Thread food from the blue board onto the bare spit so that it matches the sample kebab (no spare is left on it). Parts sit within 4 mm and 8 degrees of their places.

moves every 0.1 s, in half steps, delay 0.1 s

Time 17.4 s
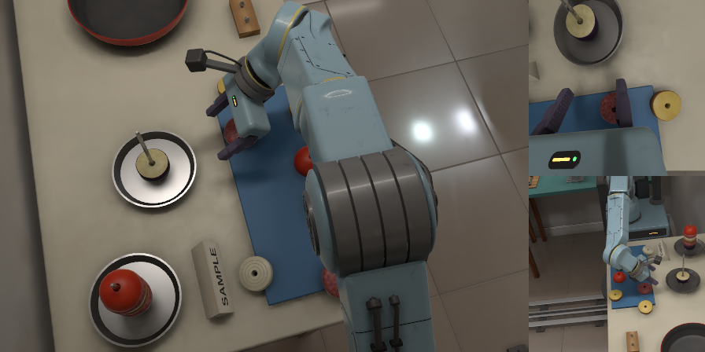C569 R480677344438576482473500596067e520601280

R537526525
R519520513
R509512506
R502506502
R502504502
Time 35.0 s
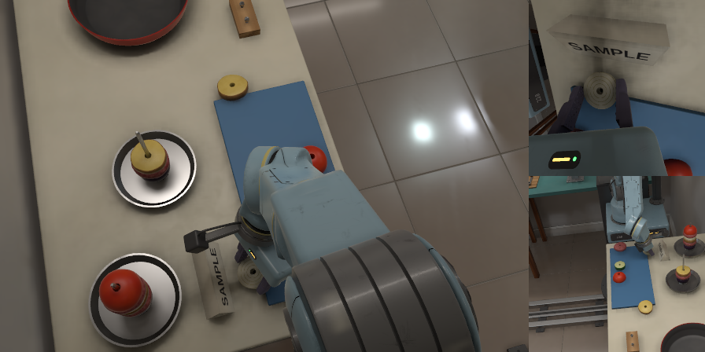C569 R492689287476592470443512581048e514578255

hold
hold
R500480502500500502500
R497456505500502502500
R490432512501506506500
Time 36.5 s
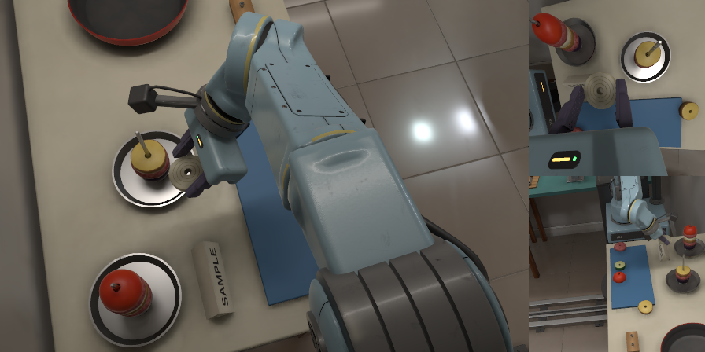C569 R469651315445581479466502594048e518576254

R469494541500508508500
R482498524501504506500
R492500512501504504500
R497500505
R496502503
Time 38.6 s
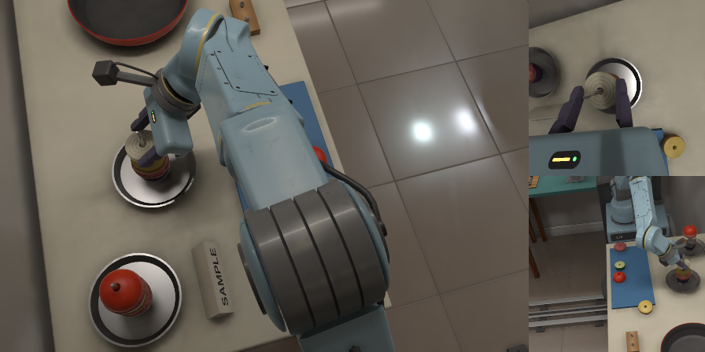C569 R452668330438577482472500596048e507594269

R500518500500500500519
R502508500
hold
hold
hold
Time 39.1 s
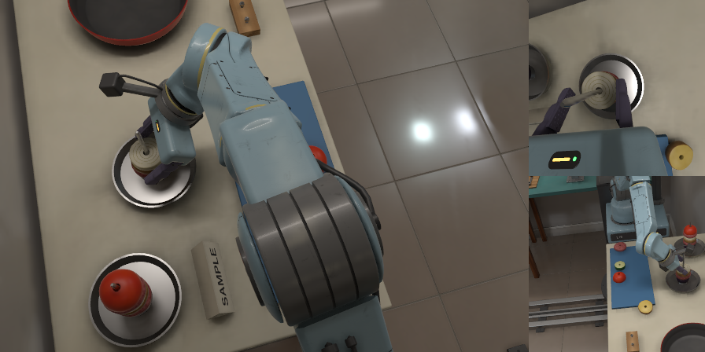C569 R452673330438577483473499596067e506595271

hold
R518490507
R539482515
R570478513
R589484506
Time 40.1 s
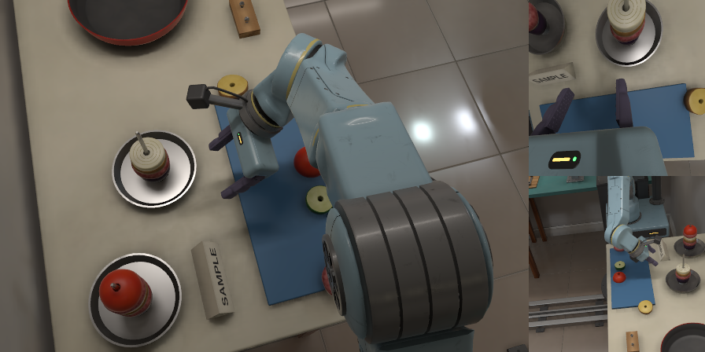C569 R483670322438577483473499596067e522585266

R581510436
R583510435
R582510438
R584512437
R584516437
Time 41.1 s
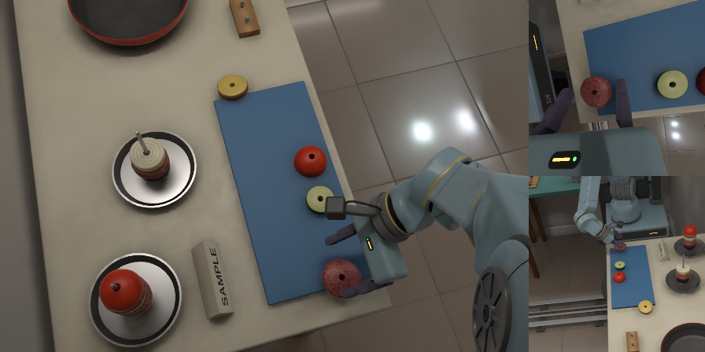C569 R525680290438577483473499596067e543573254

R513514493
R506506497
hold
R500502500
hold
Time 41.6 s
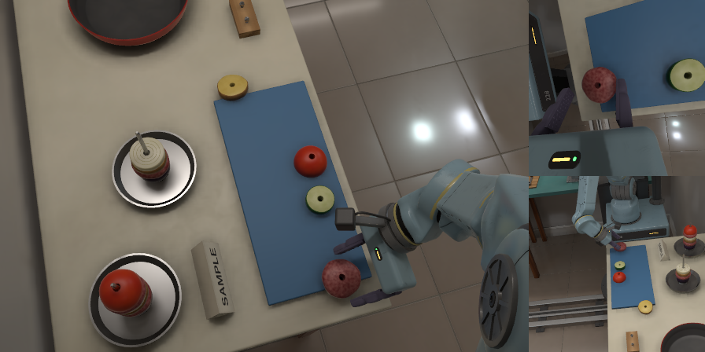C569 R527682288438577483473500596067e545575256

hold
hold
R491508498
R485518495
R489524494
R499524496
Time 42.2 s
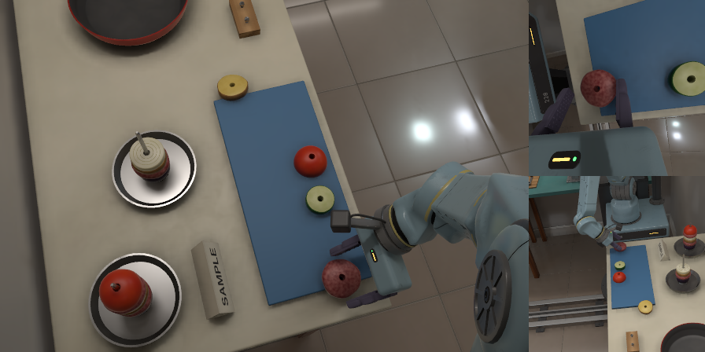C569 R525684288438577482473500596067e544576257

R502514500
hold
hold
R500500500500500500489
hold
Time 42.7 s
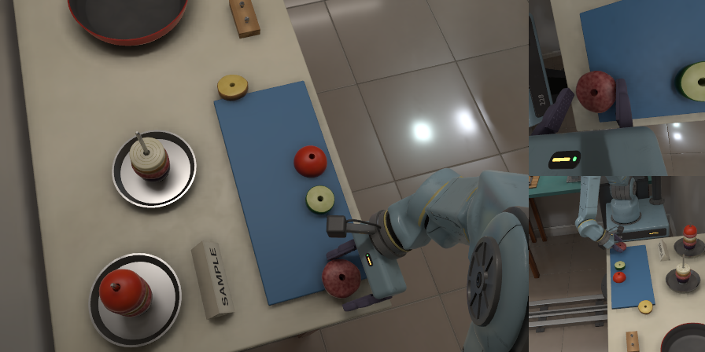C569 R525688287438577483473500596067e544577260

hold
R500500500500500500497
hold
hold
hold
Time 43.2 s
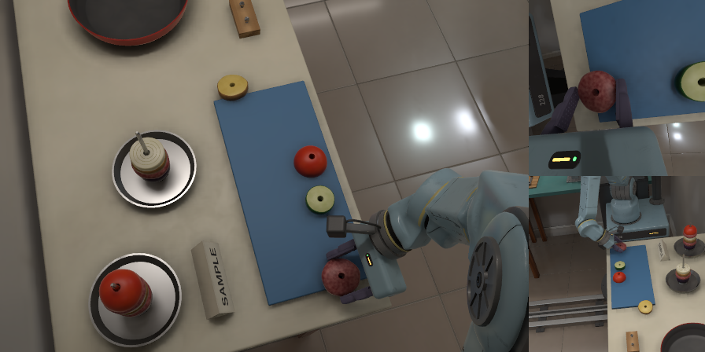C569 R525688287438577483473500596056e544577260

hold
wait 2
R496478503
R487454509
R467436519
R445430533
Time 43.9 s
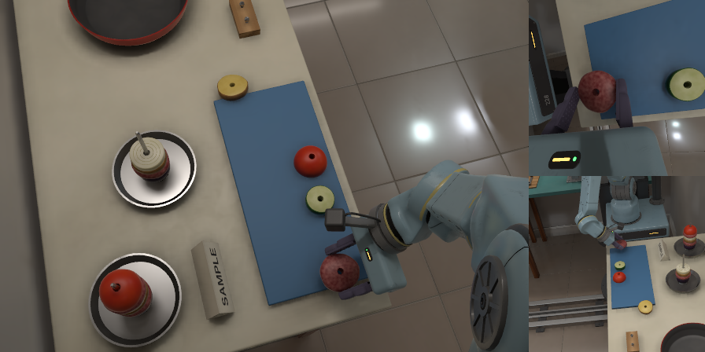C569 R523681289438577483473500596055e543575256

R429436542
R419448546
R414458551
R410462552
R410464552
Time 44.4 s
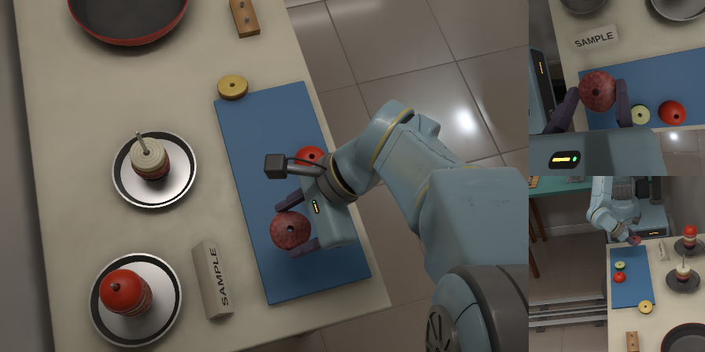C569 R502666301438577482473500596055e534571250

R414464551
R412464553
R414464551
R412464551
R416466551
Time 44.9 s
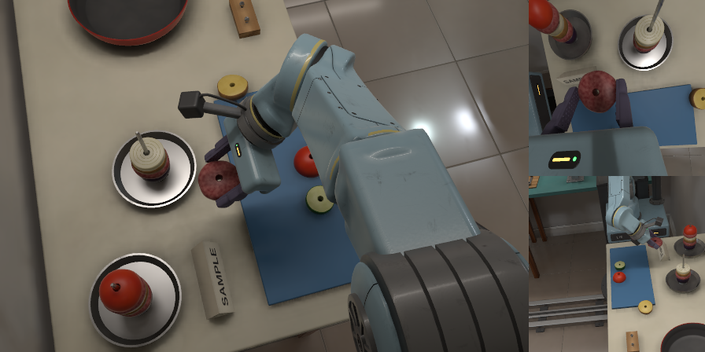C569 R478656315439577482472500596055e524575255

R429472542
R447478530
R469486518
R484492511
R493496505
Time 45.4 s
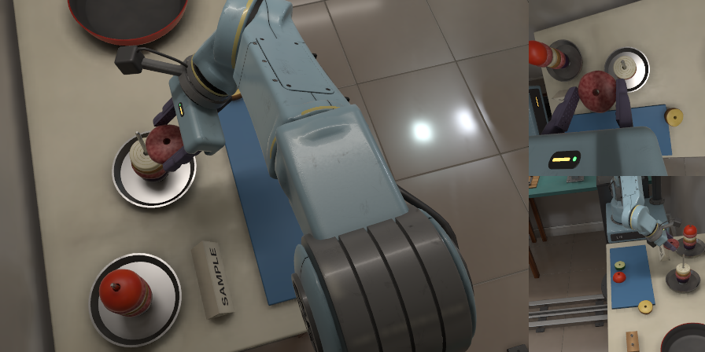C569 R463650324438577482473500596055e516581260

R496498503
hold
hold
R483502509
R467502519
R454504525
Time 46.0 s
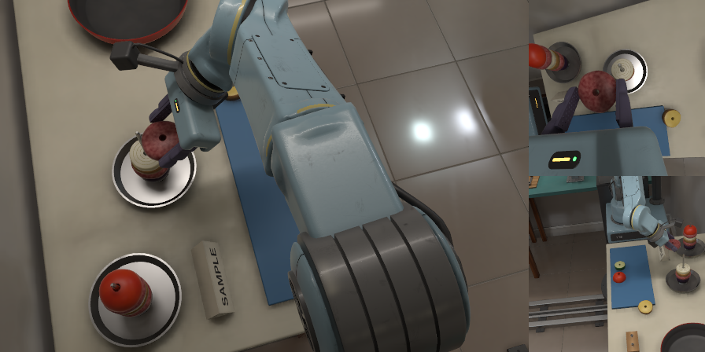C569 R461649325438577483473500596055e515583261

R454504525
R467514519
R483522509
R494522503
R498526500
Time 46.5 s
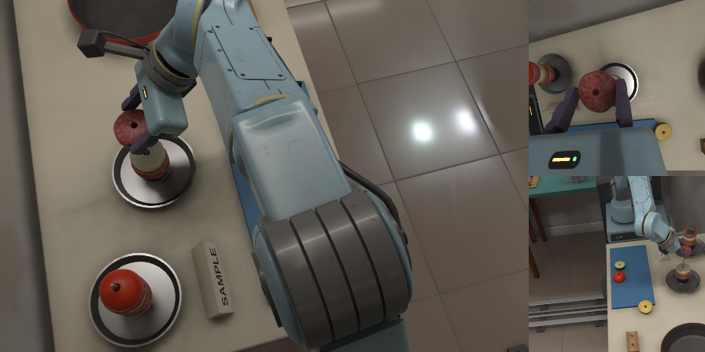C569 R452652331438577482473500596055e509590266

R500546500
R502564500
R500560500
R500546500
R502530500
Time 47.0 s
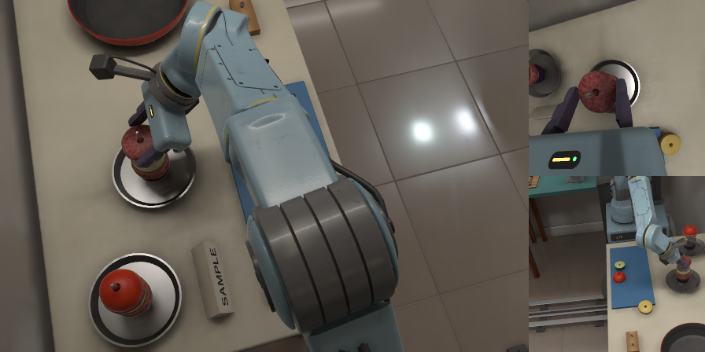C569 R451665331438577483472500596055e508593270

R500516500500500500510
R500506500
hold
hold
hold
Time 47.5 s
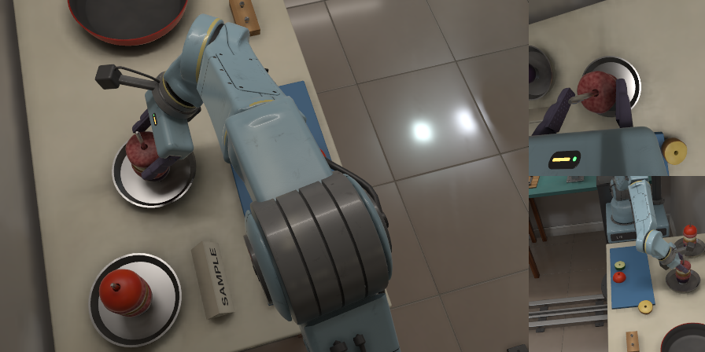C569 R452670331438577483472500596065e508595271

hold
R520490508
R542480516
R571480521500494500500
R593486519500486500500
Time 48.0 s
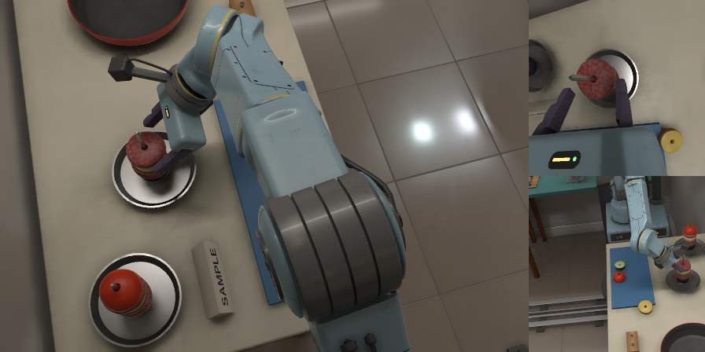C569 R458667333438577482472500596065e510594271

R600498512498476500500
R594508502500468500500
R583516498500464500500
R580518495500462500500
R581520497500464500500
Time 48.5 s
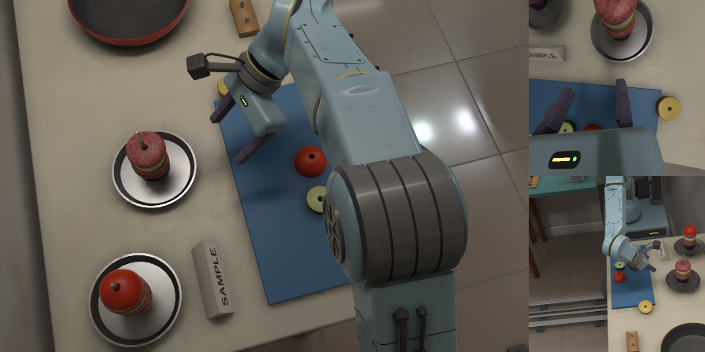C569 R483668334445577466447500585065e524597278

R583522496500464500500
R585528496500462500500
R583534496500464500500
R573536496500470500500
R555536498500480498500
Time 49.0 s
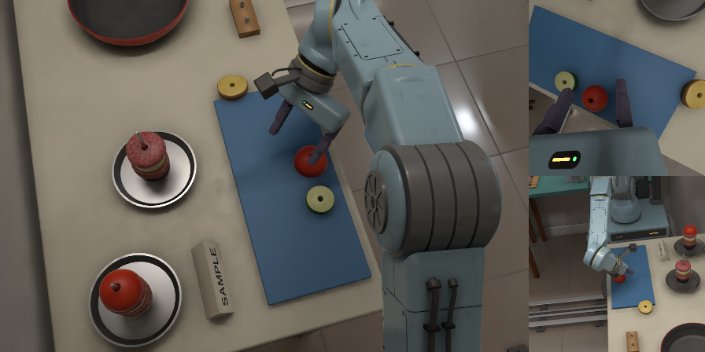C569 R506675333460577450422499562065e534604284

R530524498500488498500
R516516499
R506508499500498500500
R502504500
hold
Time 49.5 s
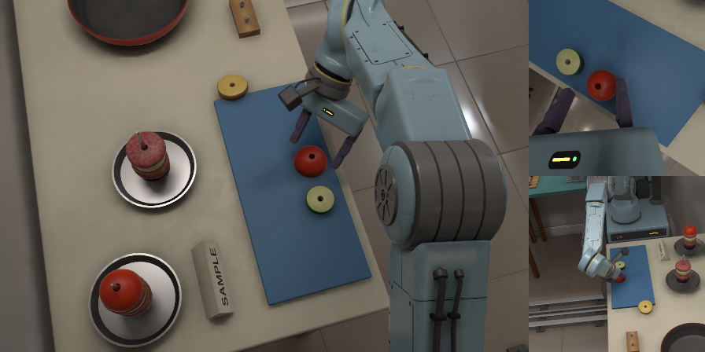C569 R512681333464577447417500556065e538608287

hold
R499514494
R498528488
R498534490
R501532496
R502520500
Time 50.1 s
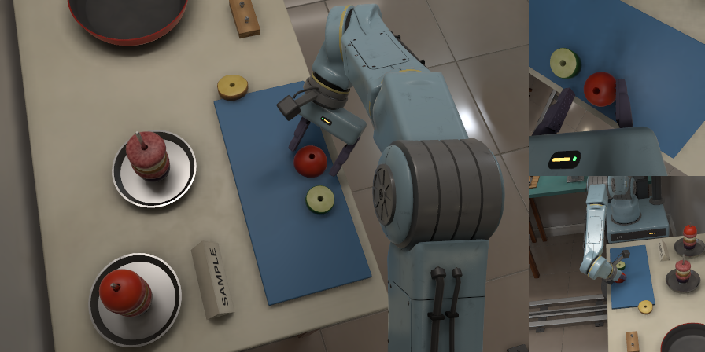C569 R512685331464577447417500556065e537608287

hold
hold
R500498500500500500485
hold
R500500500
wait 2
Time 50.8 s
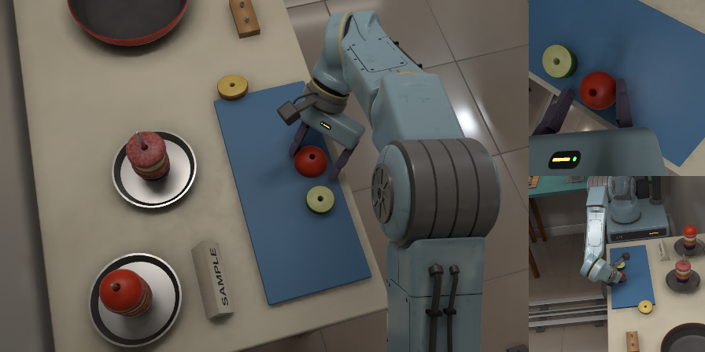C569 R512688331464577447417500556065e537609288

hold
hold
R500500500500500500493
R500500500500500500497
hold
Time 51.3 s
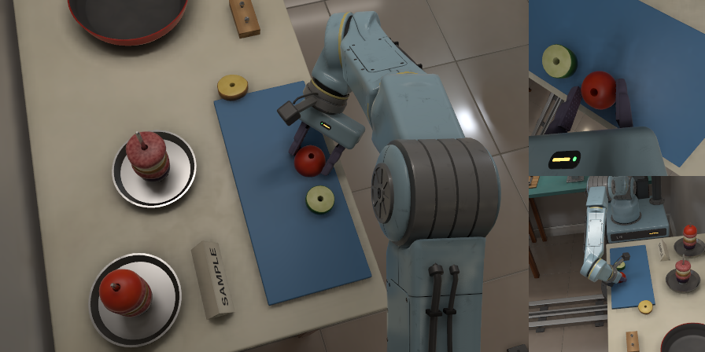C569 R512688331464577447417500556051e537609288

hold
hold
hold
hold
R496482499500502500500
R487460498500506500500
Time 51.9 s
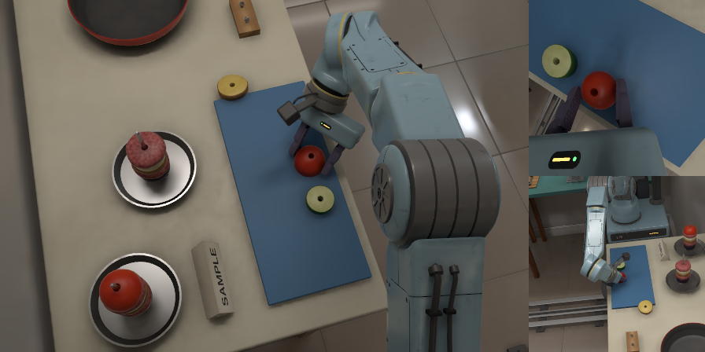C569 R512688331464577447417500556052e537610288

R469436496500514500500
R452426493500522500500
R435428490500528500500
R422436488500532500500
R419446489500532500500
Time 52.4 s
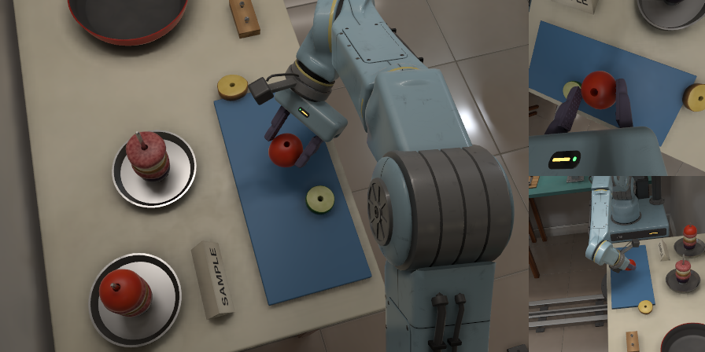C569 R500670329455577455429500571052e534598281

R416450487500532500500
R414454488498534500500
R414454488498534500500
R419456489500532500500
R422456488500532500500
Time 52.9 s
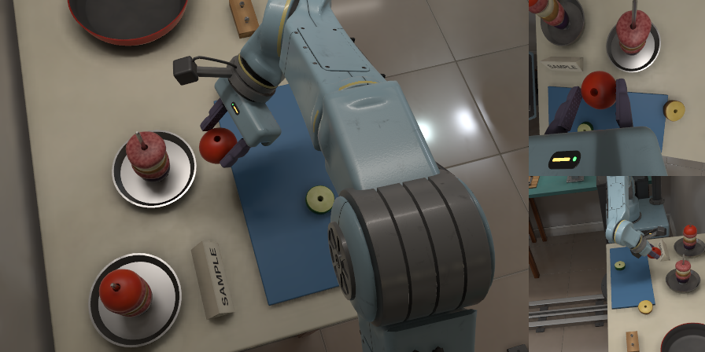C569 R476657326443577471455501589052e523588269

R439466491500526500500
R458476494500516500500
R475486499500510500500
R487492498
R496496499502502502500
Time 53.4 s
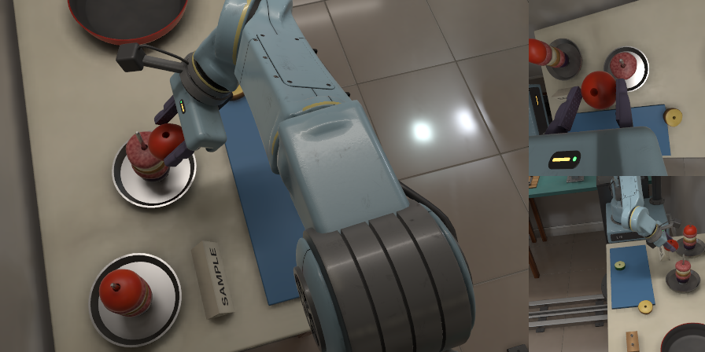C569 R464650324439577481472501596052e517582261

R498498500
hold
hold
hold
R481502510
R461504520
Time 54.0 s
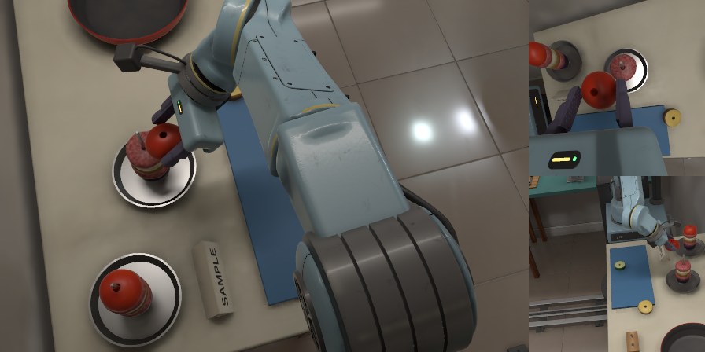C569 R463649324438577482472500596052e516582261

R448506526
R450508526
R468516516
R487524505
R498528500
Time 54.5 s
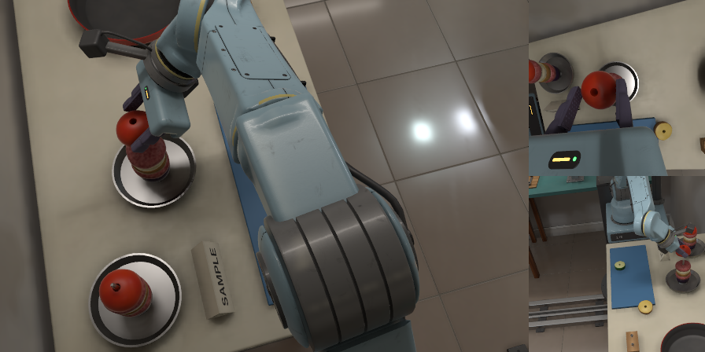C569 R452652330438577482472500596052e510589266

R500536500
R500546500
R500550500
R500536500
R500520500498500500520
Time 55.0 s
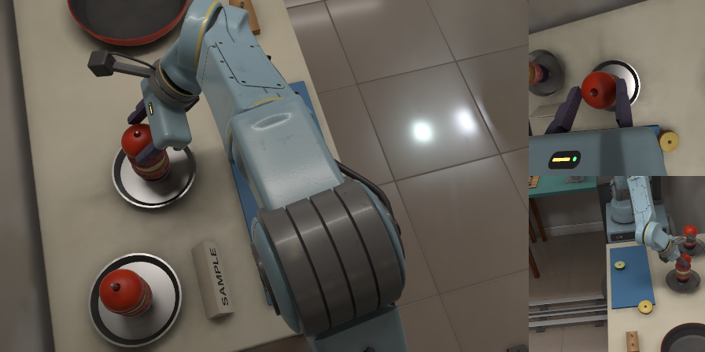C569 R452663330438577482472500596052e509592269

R500508500
hold
hold
hold
hold
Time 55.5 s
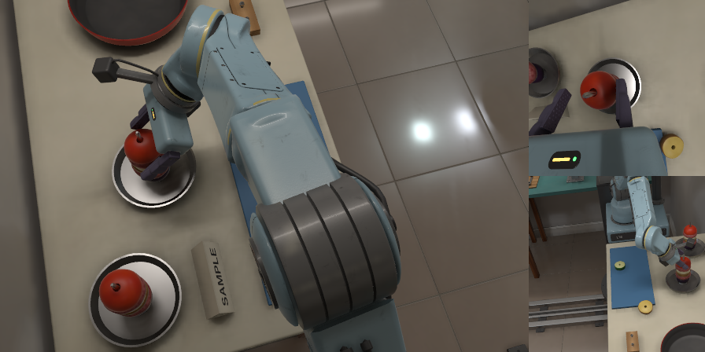C569 R452665330438576482472500596072e509593270

hold
hold
R513492506
R529484513
R553476521
R570472523
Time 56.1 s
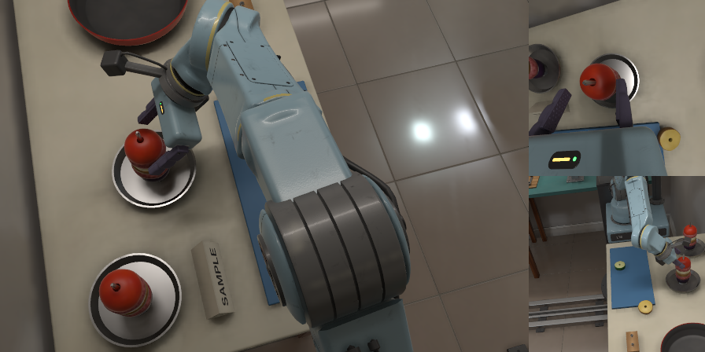C569 R456663332438576482472500596072e510593270

R573460521
R567448520
R558436517
R550436515
R536448509
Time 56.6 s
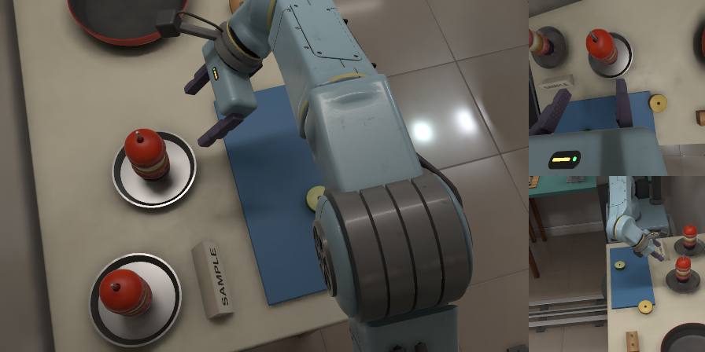C569 R474649337438576482472500596072e520589270

R522466506
R509484504
hold
R500500500
hold
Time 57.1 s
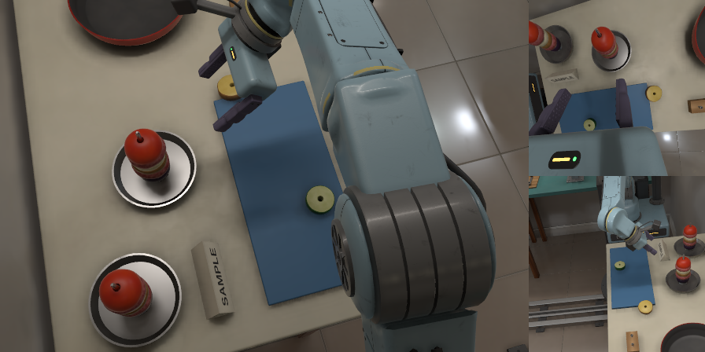C569 R479643339438576482472500596072e524588270

hold
hold
hold
hold
hold
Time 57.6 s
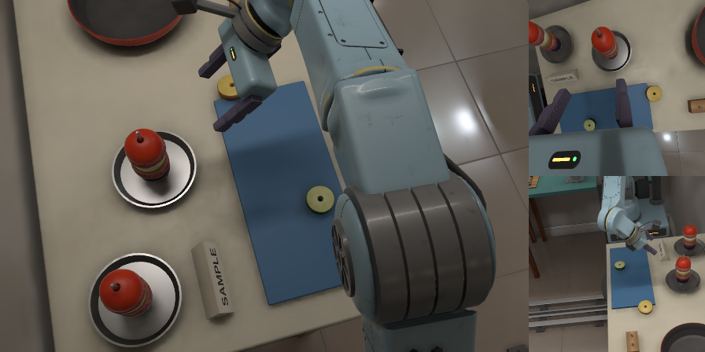C569 R479643339438576482472500596072e524588270

done
